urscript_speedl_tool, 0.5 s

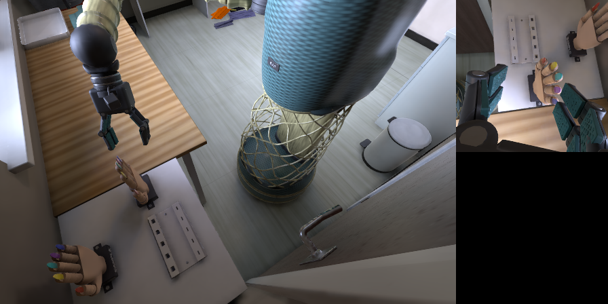R -282 481 333, 7 88 -46, -99 -1 -17, 78. Base. Camera 759, -2 86 52, 100 2 0

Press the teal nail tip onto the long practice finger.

speedl(in_tool([-0.062, 0.040, -0.016, -0.33, 0.05, 0.60]), a=5)
rq_move(8)
set_base([0.000, 0.000, 0.000])
